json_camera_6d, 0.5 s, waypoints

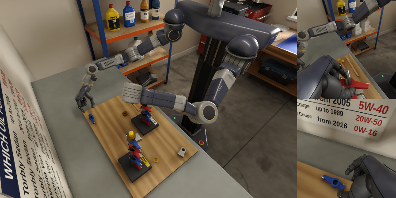R -365 57 960, 28 88 38, -79 43 -43, 24, tips 15 19 124, 15 74 125, 6 43 74, -10 40 66, -22 40 59. L -24 -8 799, 39 45 80, 50 63 -60, 11, tips 16 -28 125, 16 -63 126, 7 -45 63, -10 -43 56, -22 -41 51. Base. Camera 808, 1 -70 -72
{"right": {"position": [-0.365, 0.057, 0.960], "rotation": [0.542, 0.181, -0.821, -0.794, 0.431, -0.429], "gripper": 0.024, "thumb": [0.015, 0.019, 0.124], "index": [0.015, 0.074, 0.125], "middle": [0.006, 0.043, 0.074], "ring": [-0.010, 0.040, 0.066], "little": [-0.022, 0.040, 0.059]}, "left": {"position": [-0.024, -0.008, 0.799], "rotation": [0.773, -0.635, -0.021, 0.500, 0.629, -0.596], "gripper": 0.011, "thumb": [0.016, -0.028, 0.125], "index": [0.016, -0.063, 0.126], "middle": [0.007, -0.045, 0.063], "ring": [-0.010, -0.043, 0.056], "little": [-0.022, -0.041, 0.051]}, "base": [0.000, 0.000, 0.000]}

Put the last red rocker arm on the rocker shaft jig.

{"right": {"position": [-0.365, 0.057, 0.960], "rotation": [0.542, 0.181, -0.820, -0.794, 0.431, -0.430], "gripper": 0.025, "thumb": [0.015, 0.020, 0.124], "index": [0.015, 0.074, 0.125], "middle": [0.006, 0.044, 0.073], "ring": [-0.010, 0.040, 0.066], "little": [-0.022, 0.040, 0.060]}, "left": {"position": [-0.024, -0.003, 0.804], "rotation": [0.790, -0.612, -0.039, 0.466, 0.641, -0.611], "gripper": 0.000, "thumb": [0.017, -0.040, 0.122], "index": [0.017, -0.051, 0.122], "middle": [0.007, -0.045, 0.063], "ring": [-0.010, -0.043, 0.056], "little": [-0.021, -0.041, 0.051]}, "base": [0.000, 0.000, 0.000]}
